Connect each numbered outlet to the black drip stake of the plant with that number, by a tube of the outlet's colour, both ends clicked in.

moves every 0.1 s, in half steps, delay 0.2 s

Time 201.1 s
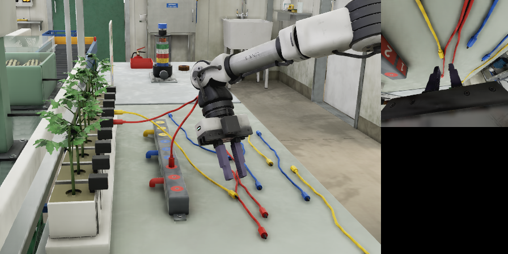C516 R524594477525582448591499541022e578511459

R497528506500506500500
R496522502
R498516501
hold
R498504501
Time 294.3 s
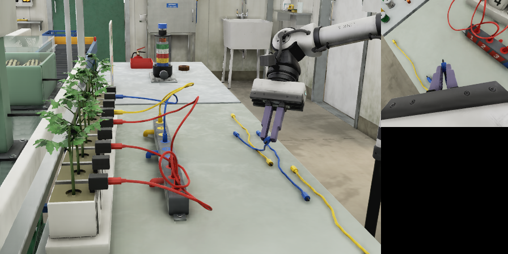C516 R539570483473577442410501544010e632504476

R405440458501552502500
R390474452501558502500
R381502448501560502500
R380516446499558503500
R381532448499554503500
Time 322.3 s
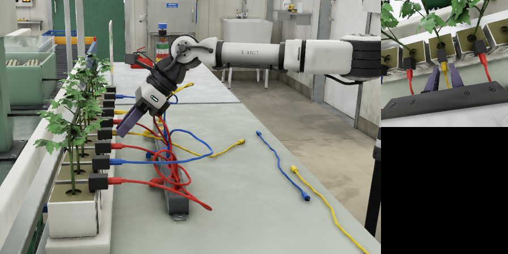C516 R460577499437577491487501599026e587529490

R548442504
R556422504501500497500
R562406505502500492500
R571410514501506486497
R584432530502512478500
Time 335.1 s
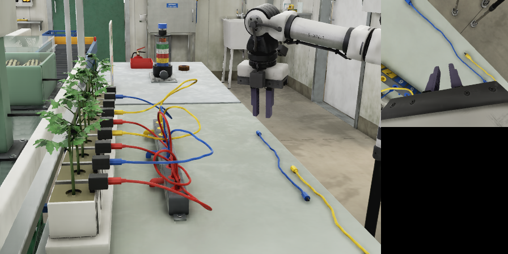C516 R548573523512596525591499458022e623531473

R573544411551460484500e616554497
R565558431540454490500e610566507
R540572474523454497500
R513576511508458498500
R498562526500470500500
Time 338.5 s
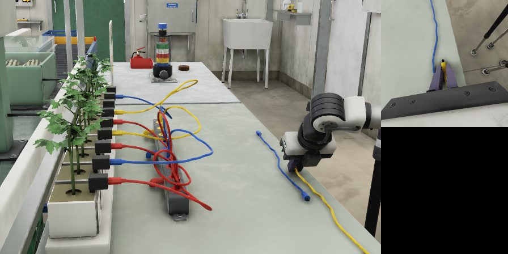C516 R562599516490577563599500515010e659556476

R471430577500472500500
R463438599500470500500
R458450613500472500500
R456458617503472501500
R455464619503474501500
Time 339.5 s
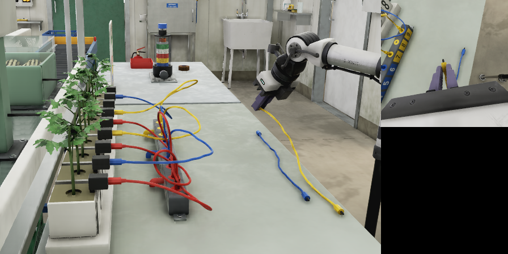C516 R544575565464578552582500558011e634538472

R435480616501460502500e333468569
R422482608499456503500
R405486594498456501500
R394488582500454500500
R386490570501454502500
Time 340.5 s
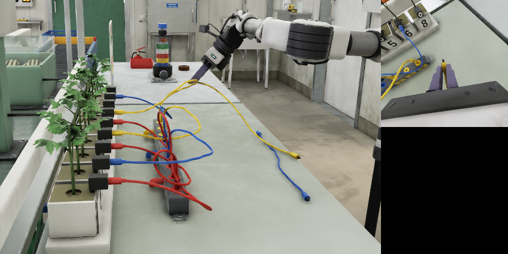C516 R498569611438577512520501598011e565524515

R366520499501466502500
R370522495501472502500
R385522489498482501500
R407522487498490501500
R432518487
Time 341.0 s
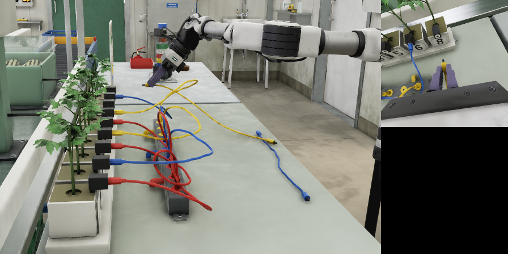C516 R462574613437577492489501599011e553528546

R455514488
R475510491
R486506494
hold
hold
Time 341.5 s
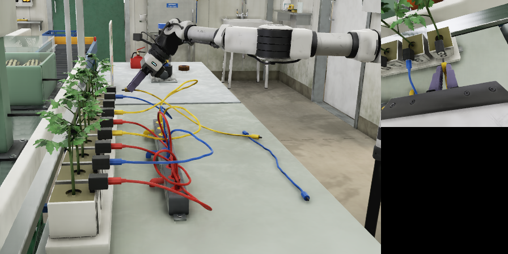C516 R451577612437577491487501599011e552530553

hold
hold
hold
hold
R492500498
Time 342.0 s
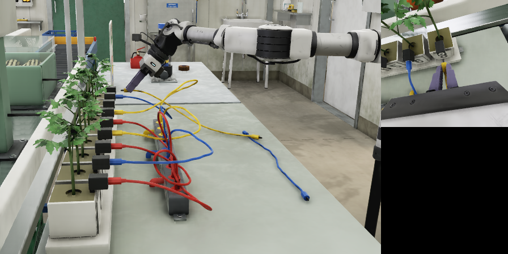C516 R450577611437577491487502599011e552530553

R485498497
R483498498
R487500498
R488500499
R487500498
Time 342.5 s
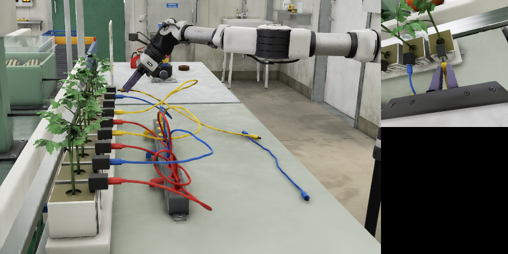C516 R448577611437577490487502599011e552530555

R486500499
R480500497
R475500495
R470500495
R468500495
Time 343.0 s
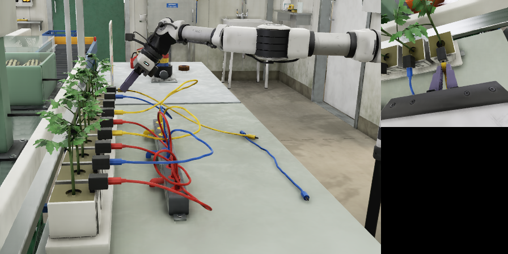C516 R446577611439578490487502599011e552530559

R466500496
hold
R475502495
R492502498
R504502500
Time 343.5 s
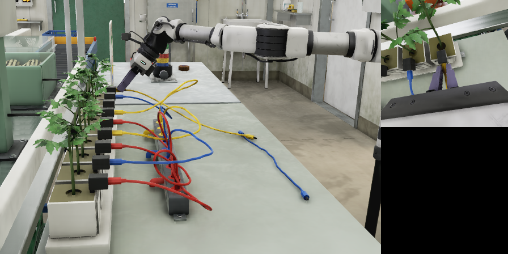C516 R444577610439579490487502599011e552530562

R507502501
hold
hold
R500498500500500500500
hold
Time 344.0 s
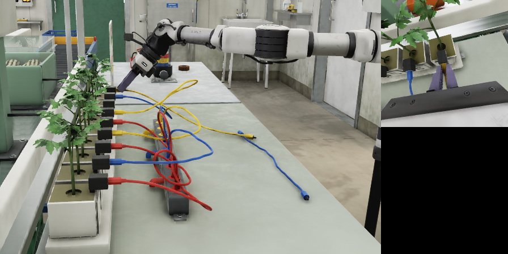C516 R444577610436577491487501599010e551531558

hold
R503498501
R500500500
hold
hold
hold
R500500500500500500515
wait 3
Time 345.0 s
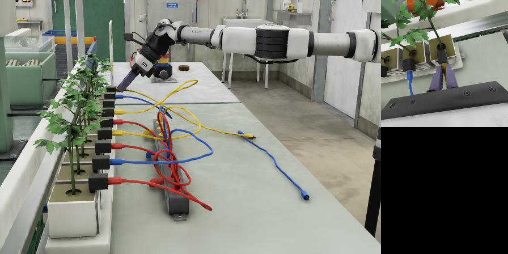C516 R444577610436577491487501599010e552531559

hold
hold
hold
R510492502
R527480504499500498500
R542458507
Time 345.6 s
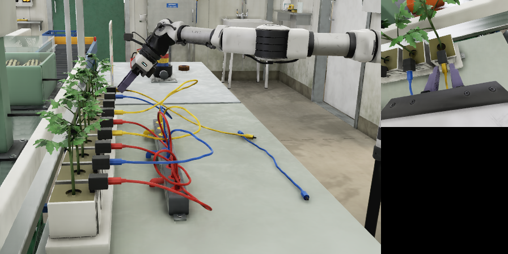C516 R445577610436577491487501599025e552530558

R552438508
R559416509500500496500
R562400510502500490497
R578410506504500482500
R600442496504504473500
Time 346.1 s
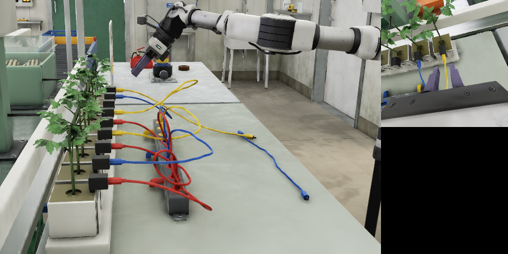C516 R456562612438578491487502599025e553523551

R613476478504508461500
R619498459504514452500
R618508446503520446500
R617514439501522443500
R616518442500522441500e517504450
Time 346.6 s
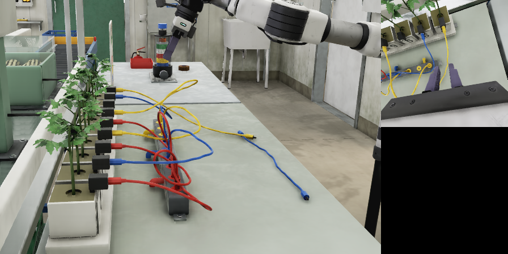C516 R486552605468595497497502600022e557516535

R617524444497522440500e521482455
R616534449495520439500e522466465
R613550453494518438500e517468477
R605566459492516438500e512474489
R597578461491514441500e505484497
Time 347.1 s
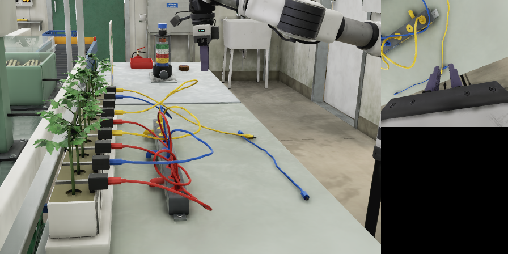C516 R513558592513599497514502599022e561513526

R592586464491514448500e498504501
R588590464491518457500e496516500
R575586467492526472500e498514496
R561576470497534486500e499516494
R542560477500534496500e498514496
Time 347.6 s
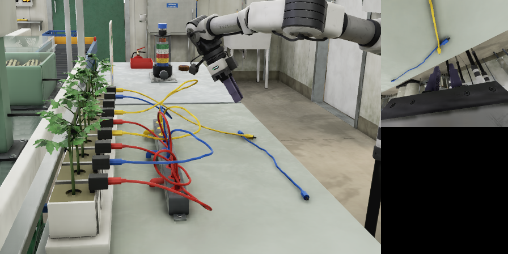C516 R539581581554582481532501595022e562511523

R526542484500530500500e497514499
R513526491500522500500e498506501
R506514494500514500500e498506501
R503506496500508500500e500500500
hold
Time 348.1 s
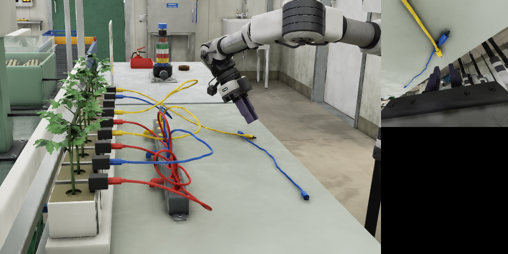C516 R546591578550581469553500585022e562514523

hold
R498502501
R496506500501496502500
R495512498501494502500
R491522496498490501500
R489530497500490500500
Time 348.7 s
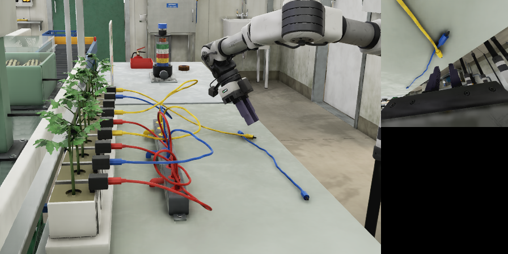C516 R546592577549581469554500584022e562514523

R492532498500492500500
R497530499501496502500
R500526500
R500518500
hold
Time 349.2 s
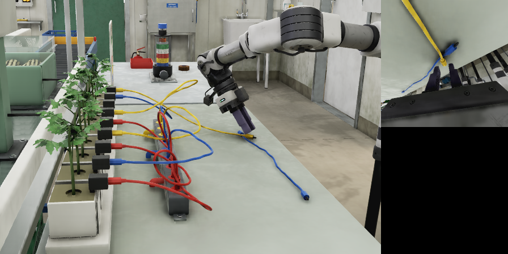C516 R544600577551582472548500588022e561519523

R498502501
R500500500500500500478
hold
hold
hold
hold
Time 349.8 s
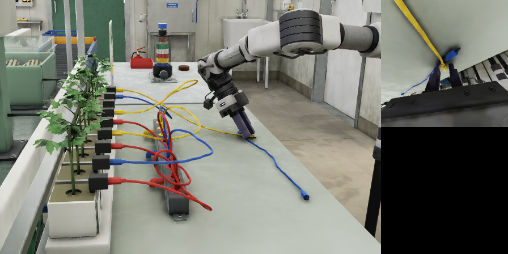C516 R544601577551582472548500588017e561520523

hold
hold
hold
R499490503
R500478509
R501470520
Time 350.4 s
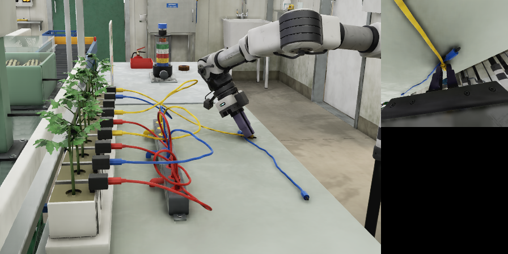C516 R544601577551582472548500588011e561520523

R502470533500498500500
R503480553499494498500
R503492569499490498500
R505502577500490500500
R504506575500490500500
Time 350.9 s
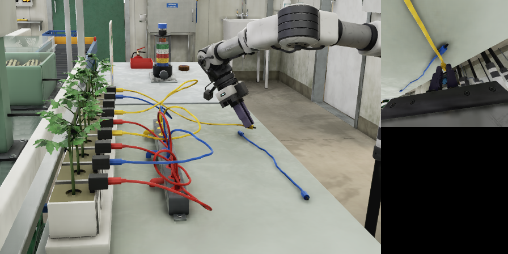C516 R544595584551582473547500588011e560517527

R504518559
R503532539
R502534521
R501526511501498502510
R499512503501498502508
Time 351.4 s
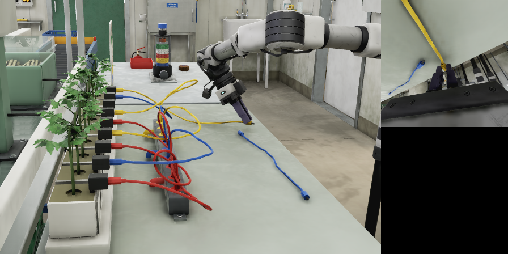C516 R545600600553581475541501591011e555523540

R500504500
hold
hold
hold
R498500501
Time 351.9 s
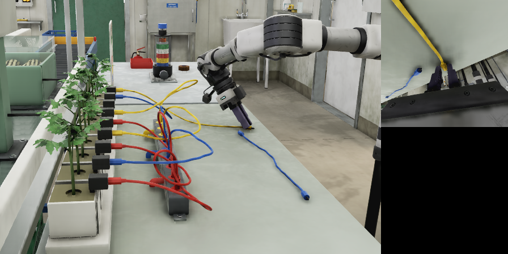C516 R546602601553581476540501592021e555524540

R495502503
R490504503
R494506501
R498506501
hold
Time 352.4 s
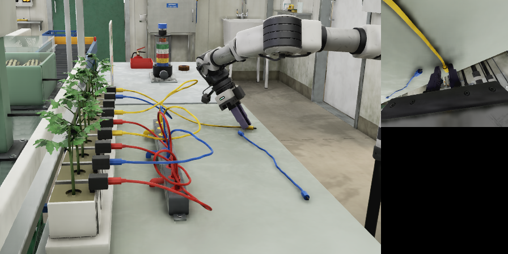C516 R544602602553581476540501592019e554524540

hold
R500502500500500500481
hold
hold
hold
hold
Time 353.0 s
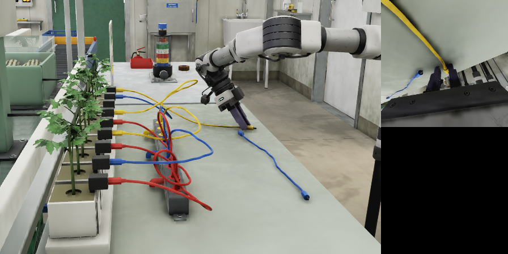C516 R544603602553581476540500591013e554525541

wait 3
R499502498500500500510
R499502498500500500507
hold
R500502500
hold
hold
R504500498
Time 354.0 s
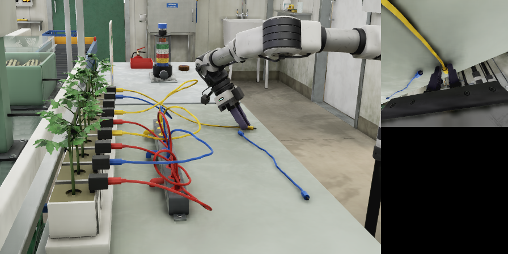C516 R544603602553581476540500592018e554525541

R511498494
R512500493
R507502496
R502504499
hold
R500502500500500500482
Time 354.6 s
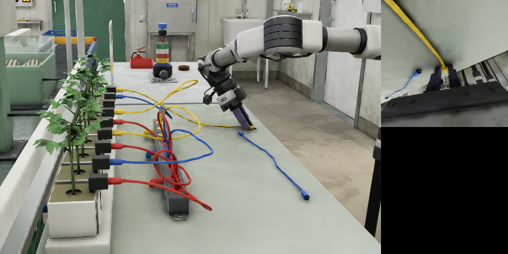C516 R546603601553581476540500591019e555525539

hold
hold
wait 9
R496486500502500504500
R487466500503498510500
R475438495508494523500
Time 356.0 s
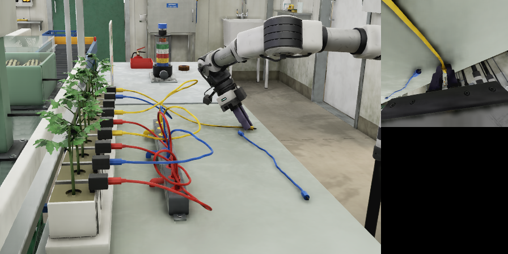C516 R546603601553581476540500591012e555525539

R464422488515492537500
R452420469521492552500
R447428451522490563500
R446438441523490569500e582450381
R444448437524490571500e587482379
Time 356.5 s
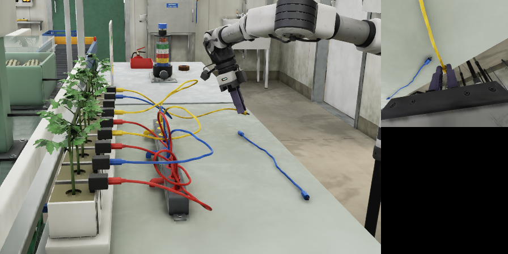C516 R537586597525596490535501594012e565506522

R439462437523490572500e589494391
R432472437521488573500e587496408
R425486436516486573500e577512423
R418496435515486571500
R409508440513488566500
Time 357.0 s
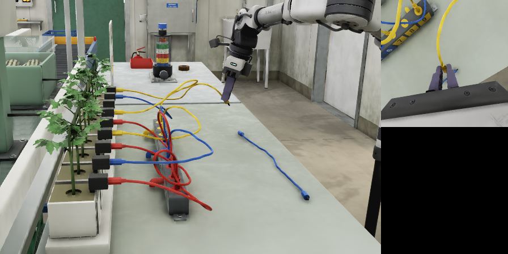C516 R521575581462592509525501597012e587504496

R404516447511488558500
R398532466507490546500
R397542485505494534500e470598507
R405542501501496520500e459570522
R419532505e457538530
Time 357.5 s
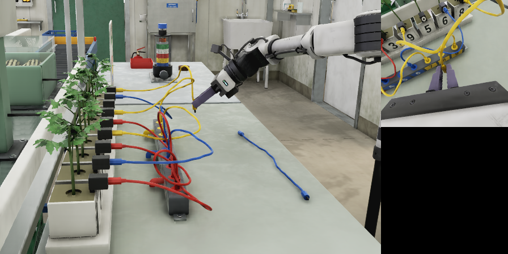C516 R499577569423563511515500599012e591520487

R439522505e463518529
R457514505
R476512502500500500500
R487504500
R496502500
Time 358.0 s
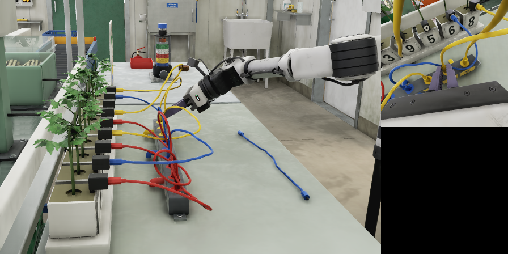C516 R480585570418556511513501599012e582531494

hold
hold
hold
hold
R500508500
R498514501500498500500
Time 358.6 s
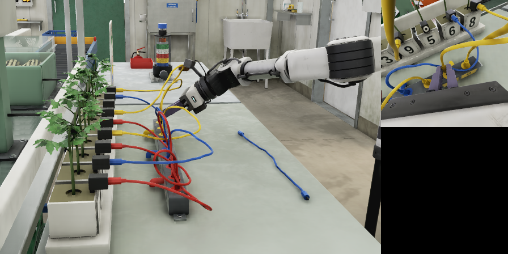C516 R479585570418555511514501599012e582531494

R498514501
R500512500
R500512500
R500512500
R500508500
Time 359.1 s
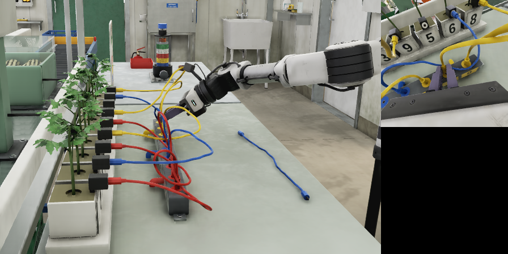C516 R479589570417555510513501599012e581534494

hold
hold
R500510500
R500514500
hold
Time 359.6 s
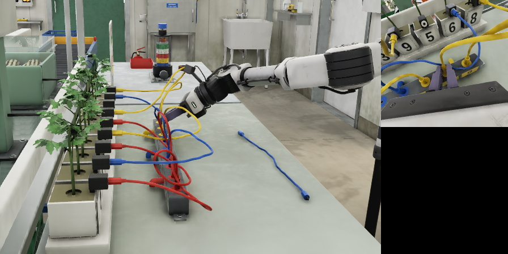C516 R479589570417555510513501599012e581535494

R500512500
hold
hold
R500518500
R499524498e498502501
R499530498
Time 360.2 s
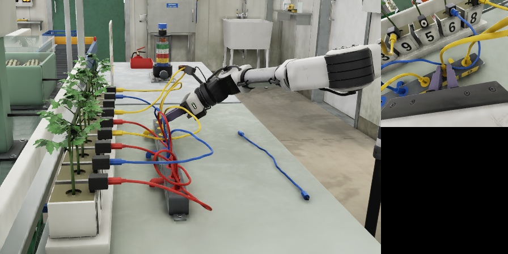C516 R479590570417554510513501599012e582536494

R499536498
R499540498
R499542498
hold
R499534498
